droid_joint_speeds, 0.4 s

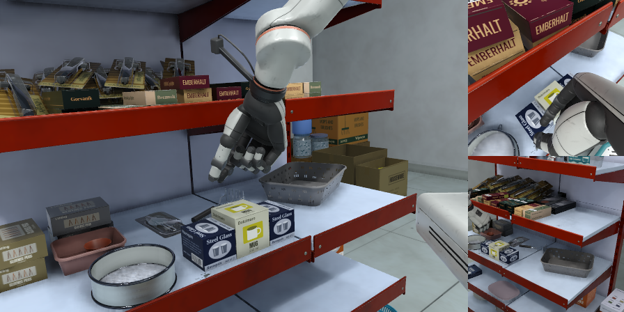R joints -79 9 124 -56 34 136, 228 549 216, -16 57 -81, 92 -20 -33, 4, tips 22 48 176, 22 84 178, 9 62 105, -14 57 94, -31 56 85. Torso joints 504. Camera -472 402 390, 97 16 -19, 15 -99 -5

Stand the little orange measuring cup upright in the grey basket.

[0.25, 0.28, -0.08, 0.66, -0.90, -0.72, 0.97, 0.000, 0.000, 0.000, 0.000, 0.000, 0.000, 0.000, 0.000, 0.000, 0.000, 0.000, 0.000, 0.000, 0.000, 0.000, 0.000]
